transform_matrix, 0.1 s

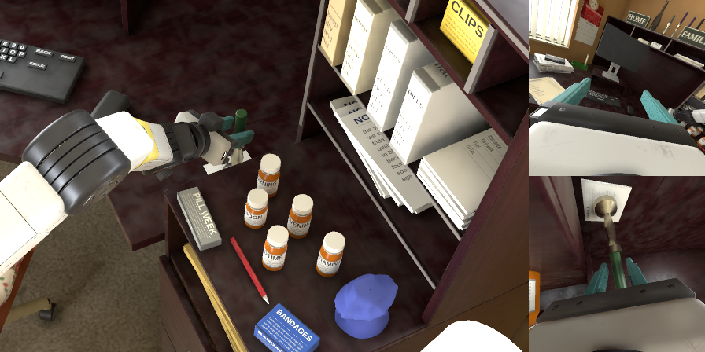R 383 -869 880, 32 -76 -56, 92 39 0, 40. L 549 -82 1130, 62 -78 -8, -75 -62 22, 110. Camera -506 -354 2148, 49 -33 -81, -46 -89 8
right matrix: -0.216 0.922 0.322 0.383 0.517 0.388 -0.763 -0.869 -0.828 0.002 -0.560 0.880; gripper: 0.040
left matrix: 0.222 -0.750 0.624 0.549 0.076 -0.624 -0.778 -0.082 0.972 0.220 -0.082 1.130; gripper: 0.110

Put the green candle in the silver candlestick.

right matrix: -0.216 0.922 0.322 0.383 0.517 0.388 -0.763 -0.870 -0.828 0.001 -0.561 0.880; gripper: 0.047
left matrix: 0.221 -0.750 0.624 0.549 0.077 -0.624 -0.778 -0.081 0.972 0.220 -0.080 1.130
